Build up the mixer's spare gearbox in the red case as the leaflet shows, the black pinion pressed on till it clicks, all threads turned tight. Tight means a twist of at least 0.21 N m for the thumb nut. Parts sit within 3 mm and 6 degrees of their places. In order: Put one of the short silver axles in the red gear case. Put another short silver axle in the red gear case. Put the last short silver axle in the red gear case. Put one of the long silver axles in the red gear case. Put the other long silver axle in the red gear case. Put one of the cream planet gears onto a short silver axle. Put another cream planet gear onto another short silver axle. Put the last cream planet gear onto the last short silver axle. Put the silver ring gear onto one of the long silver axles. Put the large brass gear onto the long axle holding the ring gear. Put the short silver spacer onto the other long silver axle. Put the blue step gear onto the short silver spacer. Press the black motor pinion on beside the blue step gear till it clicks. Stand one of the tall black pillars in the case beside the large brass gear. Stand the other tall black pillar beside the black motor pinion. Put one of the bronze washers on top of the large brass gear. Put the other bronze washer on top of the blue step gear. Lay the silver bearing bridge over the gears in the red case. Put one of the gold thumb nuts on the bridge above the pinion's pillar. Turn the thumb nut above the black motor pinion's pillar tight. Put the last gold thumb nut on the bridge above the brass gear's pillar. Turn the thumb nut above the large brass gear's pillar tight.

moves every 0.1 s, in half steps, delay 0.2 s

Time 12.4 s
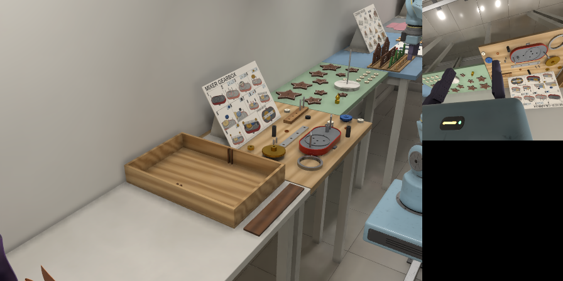C527 R688626648500600500439500420072e671578568

hold
B500496500
B500486500
B500472500
B500460500
B501451499
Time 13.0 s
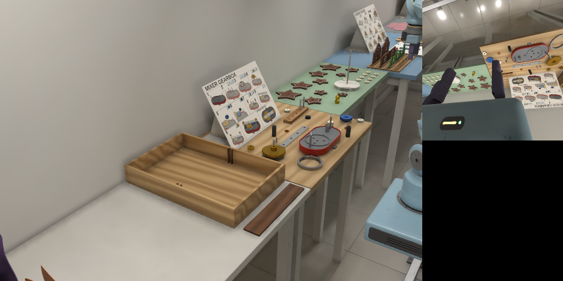C527 R691625653500600501439501420072e675578573

B501444499
B500441500
B500443500
B500449500
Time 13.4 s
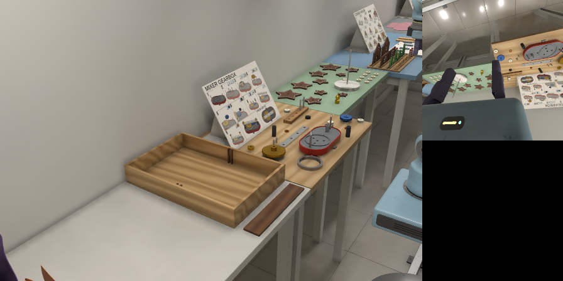C527 R706626672500600500439500420072e689578592

B500457500
B501467500
B501481499
hold
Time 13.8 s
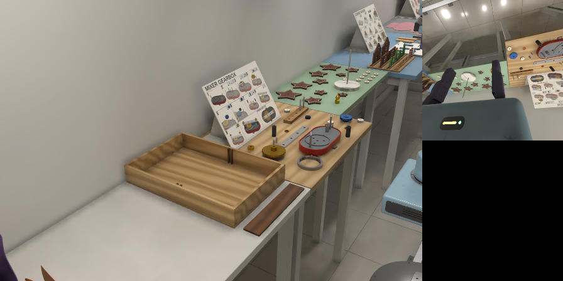C527 R718626688500600500439500421072e701578607

hold
hold
hold
hold
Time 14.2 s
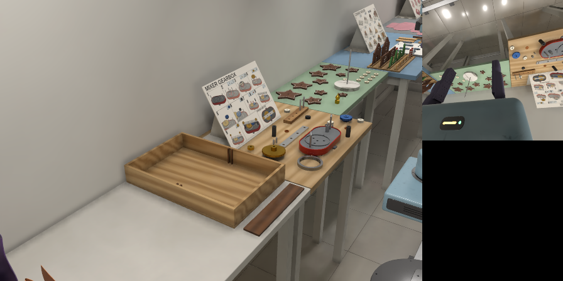C527 R718626688500600500439500421072e702578608

hold
R486490499500504500460
R466482497500508500460
R437486495500512500460
R417496493500516500460
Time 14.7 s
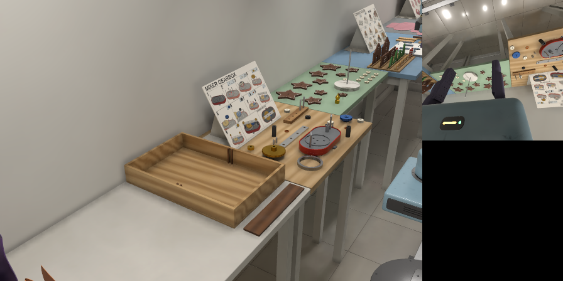C527 R716624688500600500438500422067e701577608

R404500491500518500466
R399500489500518500500
R395500491500518500500
R395500491500518500500
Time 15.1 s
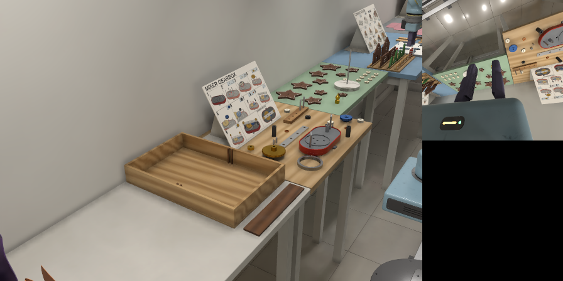C527 R698623686500600501428500430015e699577604

R397502490498520501500
R395502491498520501500
R397508493500518500500
R398518492500518500500
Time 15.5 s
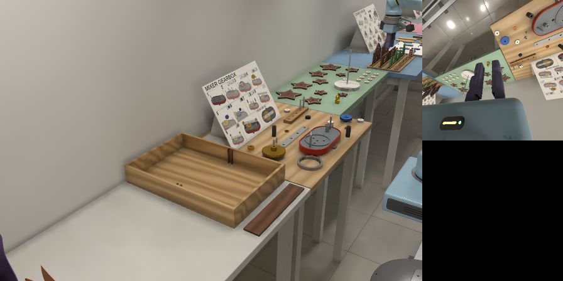C527 R675623684500600500419500441015e694577606

R403530492500520500500
R410544492500520500500
R417558493500518500500
R426570492501518502500
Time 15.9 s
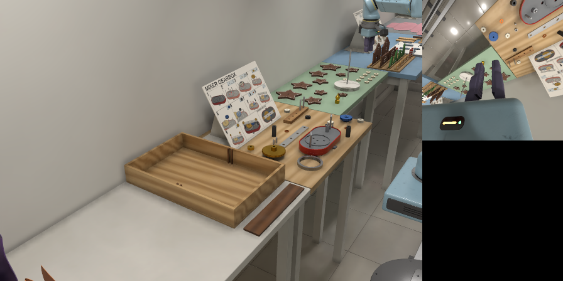C527 R653628682501600500411501454015e687579609

R436582493501518502500
R449586495500518500500
R459592496500520500500
R464598498500520500500
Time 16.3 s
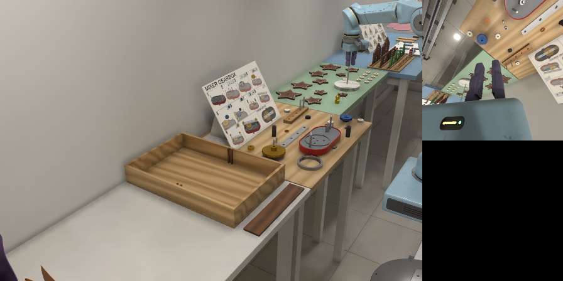C527 R637645681500600500406500466015e679582613

R473596497500518500500
R478602499501518502500
R486602499501520502500
R490600499500520500500
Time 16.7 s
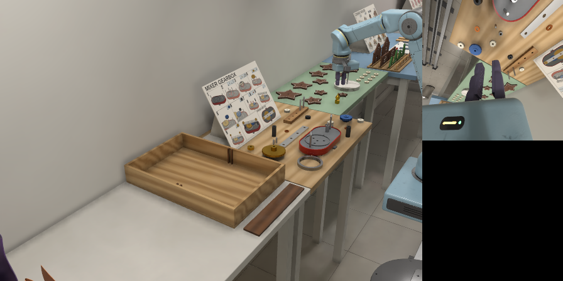C527 R630666680500600500402500481015e671585618

R493592500500516500500
R495582499500514500500
R499558498500512500500
R500536500500508500500
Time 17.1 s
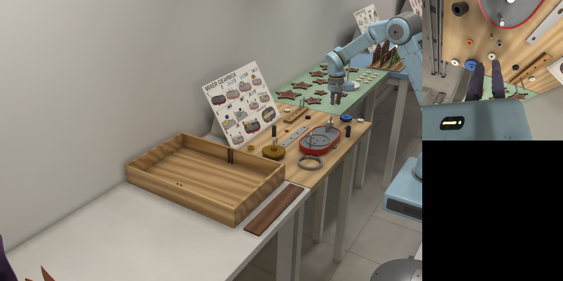C527 R628688680500600500400500494015e663591624

R502518499
hold
hold
hold
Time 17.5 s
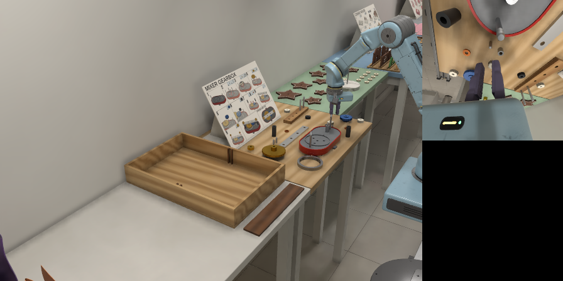C527 R627695680500600499400500499015e661593626

hold
R499520498
R499540498
R497546499
R499538498503498501500
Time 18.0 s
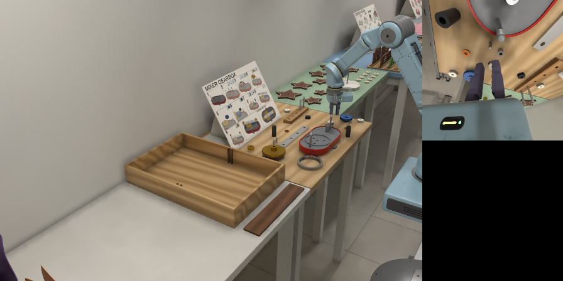C527 R627698680500600500400500499015e660594627

R499522498
R500506500500500500500
hold
hold
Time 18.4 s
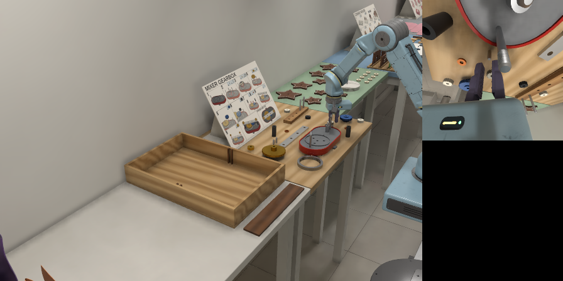C527 R627705679500600501400500498015e658596629

hold
R502514499
R503526498
R503530498
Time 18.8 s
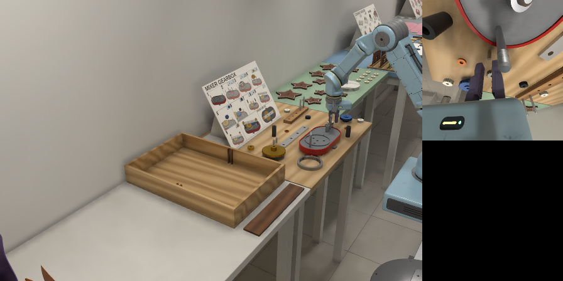C527 R627705679500600500400500499015e657597630

R502524499
R500514500
hold
hold
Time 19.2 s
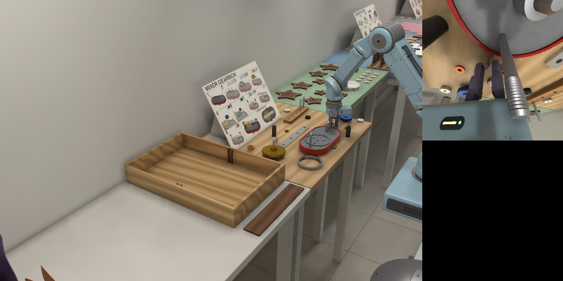C527 R628711679500600500400500499015e656599632

R500500500500502500485
hold
hold
hold
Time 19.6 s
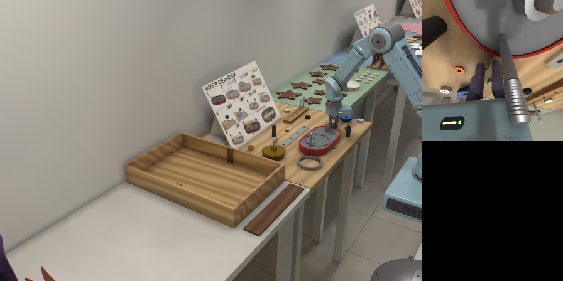C527 R628711679500600500400500500007e656599632

hold
hold
hold
hold
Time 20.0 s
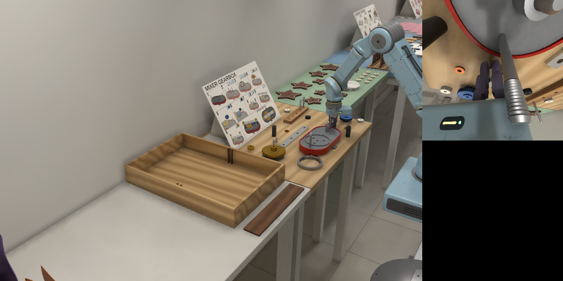C527 R628711679500600500400500500006e656599632

R500480500500502500500
R499458498500506500500
R497432495500512500500
R493414492500518500500
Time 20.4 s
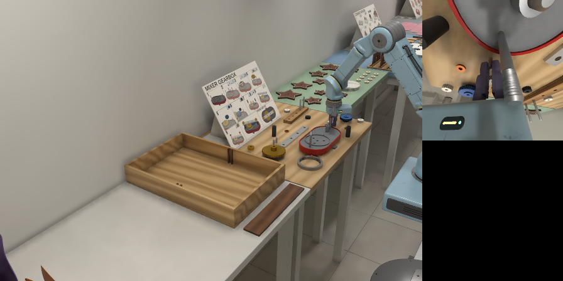C527 R628706679500600500400500502006e657597629

R486402480500522500500
R475408466499524498500
R460430442499524498500
R447460424500524500500
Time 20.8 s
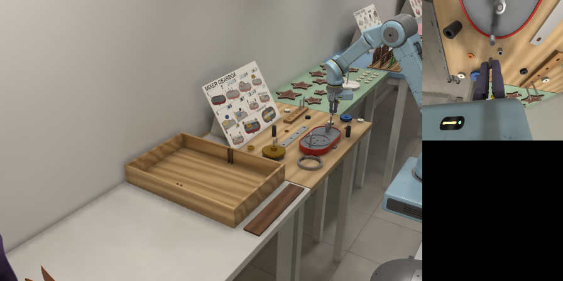C527 R625686675500600500402500518006e662589618

R441484414498522501500
R436496410498522501500
R439500411500524500500
R439506411500524500500
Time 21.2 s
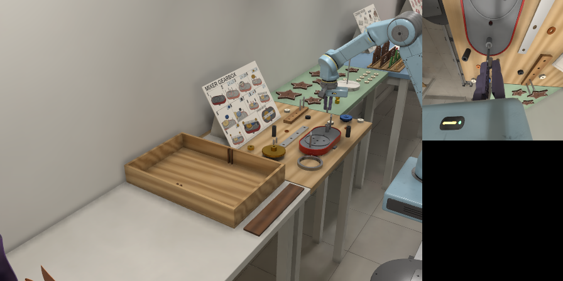C527 R612680657500600500406500535006e661586607

R447526424500522500500
R456552440500520500500
R472574461498520501500
R488580479498518501500
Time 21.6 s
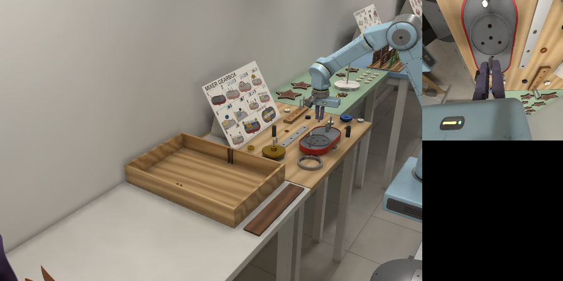C527 R600686640500600500414500551006e654589600

R495566491500514500500
R498542497500510500500
R500518500
R501506502
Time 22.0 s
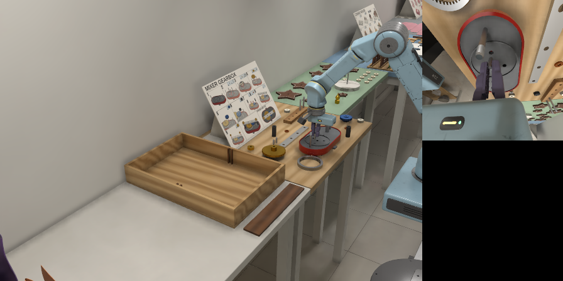C527 R598700636500600500420500560006e646594600

hold
hold
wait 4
R500500500499500503500
R500502500498500504500
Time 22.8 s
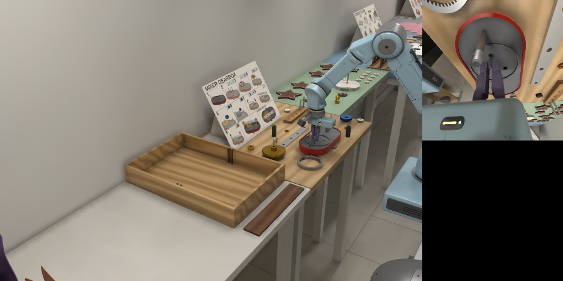C527 R598701637500600500420500560006e646594601

R500502500497500502500
R500502500497500502500
R500502500497500502500
R501500502497500502500
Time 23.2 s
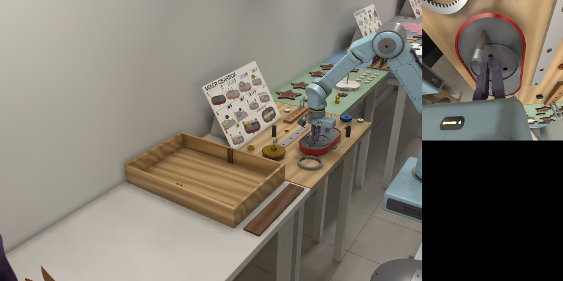C527 R598701637498600498420500560006e646594602

R498500501497500502500
R500500500497500502500
R500502500497500502500
hold
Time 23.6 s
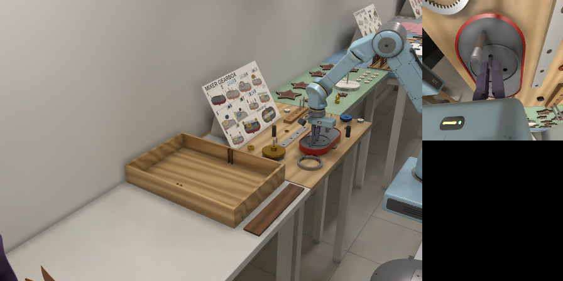C527 R598702637497600495420500560006e647594604

R500502500497500502500
hold
R501500502497500502500
R501502502
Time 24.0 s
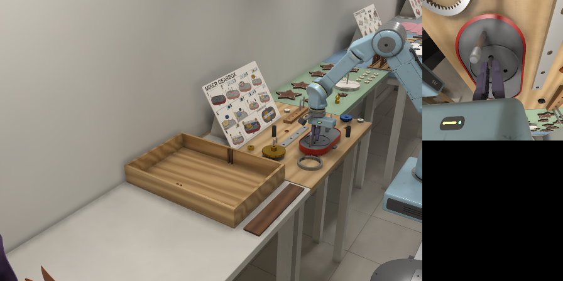C527 R598702637495600493420501560006e647594605

R501504502497500502500
R499506498
R500508500
R500510500
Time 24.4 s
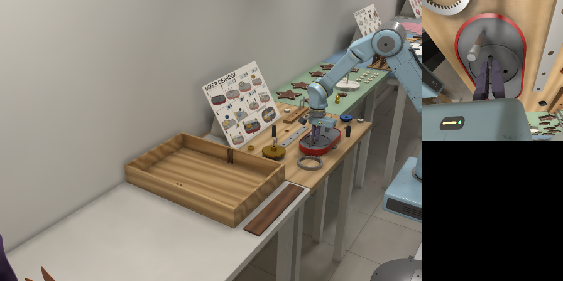C527 R599703637494599491420501560006e647594607

R500510500
R500510500
R500512500
R500508500
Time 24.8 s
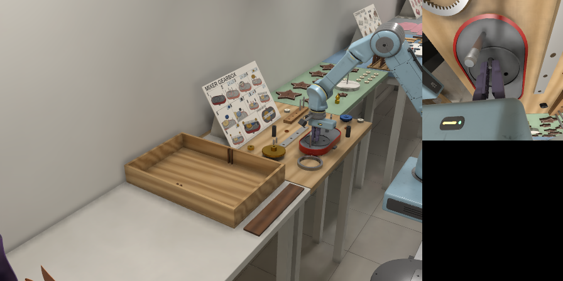C527 R599705637494599491420501560006e646595607

hold
hold
hold
R500500500500500500510
R500500500500500500508
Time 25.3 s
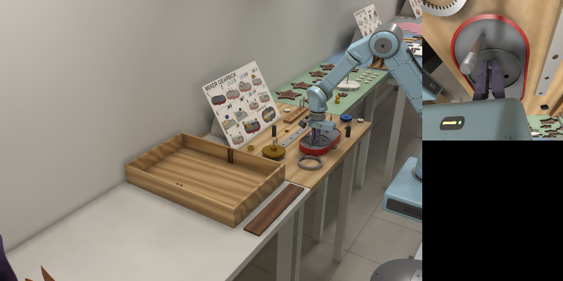C527 R599706637494599491420501560006e646595607

hold
hold
hold
hold
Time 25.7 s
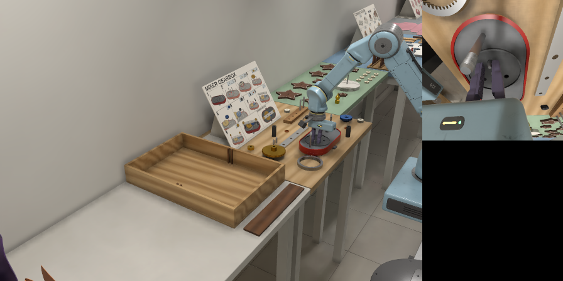C527 R599706637494599491420501560014e646595607

R498500501
R497496502
R498484501
R497470502
R482466508502500499500
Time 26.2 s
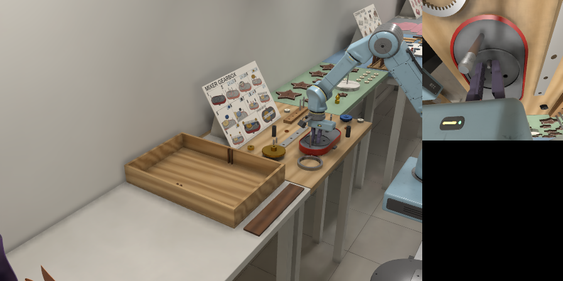C527 R598704637494599491420501560014e646595607

R462472518503500498500
R434484529505500497500
R413496541507500496500
R401502548507500496500
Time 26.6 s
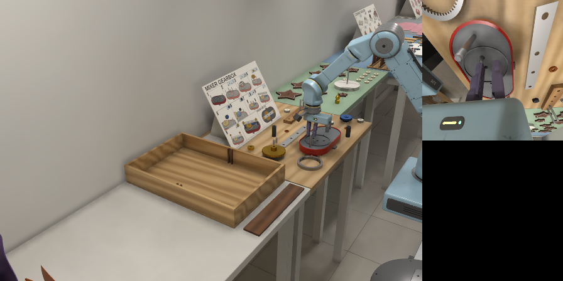C527 R590698641495600493420501560014e643597606

R402504546507500496500
R409510542507500496500
R418520538505500497500
R446526527504500500500
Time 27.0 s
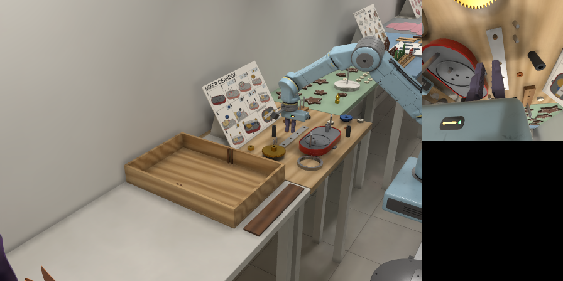C527 R569699651499600498420501560014e629611610

R475528512504498500500
R493516504
R498506501
hold
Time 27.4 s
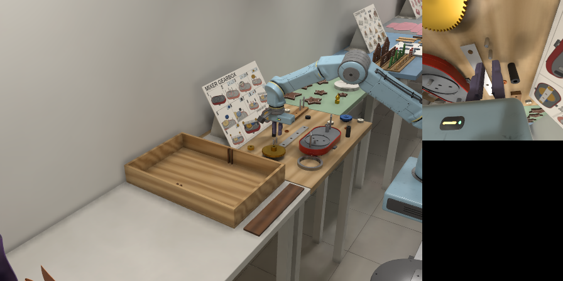C527 R561704654500600500420500560014e623620612

hold
hold
hold
R500514500498502501500
R500528500
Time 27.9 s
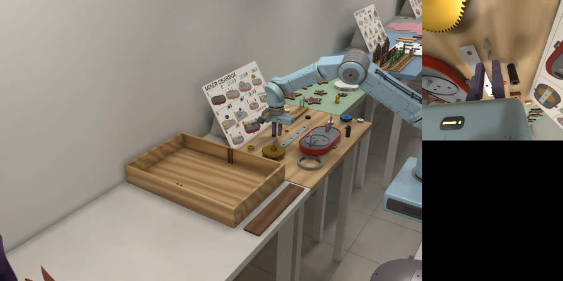C527 R561704654500600500420500560014e623620612

R502530499
R502522499
R502514499
hold
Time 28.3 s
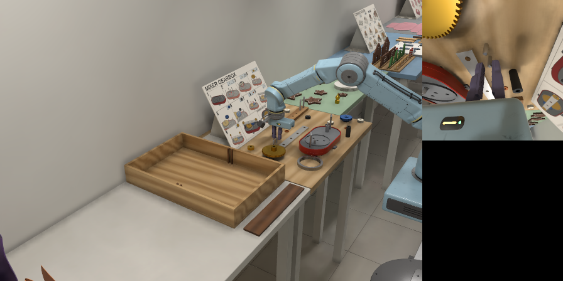C527 R561710654500600500420500560014e621622613

hold
R500498500500500500486
hold
hold
